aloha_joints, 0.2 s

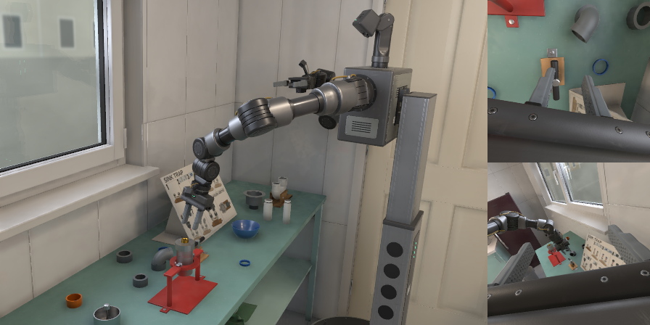R joints 53 25 -21 140 -65 -18 -75, 446 -17 610, 35 94 -7, 93 -35 -9, 110. L joints 73 62 -108 78 -49 -13 10, 503 581 150, 19 15 -97, 98 -11 17, 41. Torso joints 898. Camera -394 1822 779, 47 -84 -25, -87 -50 5
[1.281, 1.091, -1.879, 1.365, -0.851, -0.219, 0.172, 0.37, 0.916, 0.441, -0.366, 2.437, -1.129, -0.309, -1.310, 1.00, 0.898]

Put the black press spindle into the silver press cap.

[1.240, 1.006, -1.851, 1.256, -0.926, -0.097, 0.286, 0.37, 0.916, 0.441, -0.365, 2.437, -1.129, -0.308, -1.311, 1.00, 0.898]
